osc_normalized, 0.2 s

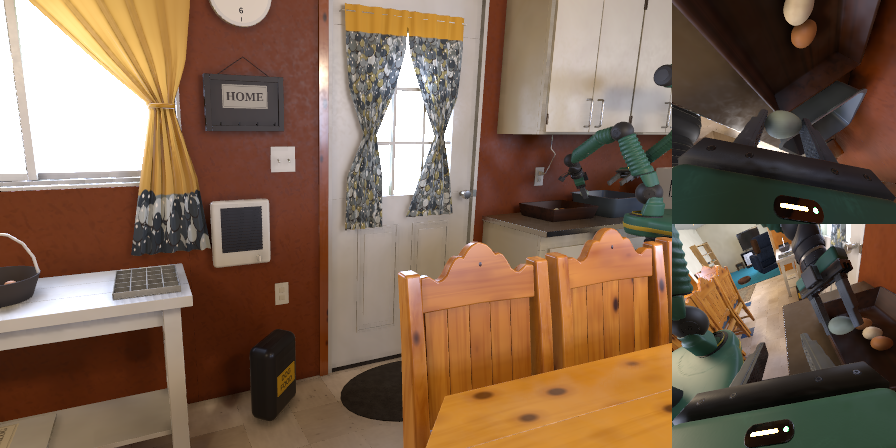R 377 -11 1032, -8 90 -42, 99 5 -9, 56. L 496 73 965, 14 -68 -72, 69 -46 56, 55. Base. Camera -1296 2354 1307, 90 -38 -20, -39 -92 0

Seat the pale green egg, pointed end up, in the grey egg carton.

[0.000, 0.000, 0.000, 0.000, 0.000, 0.000, -0.01, -0.128, 0.029, 0.041, -0.069, -0.138, -0.145, 0.08, 0.000, 0.000, 0.000]
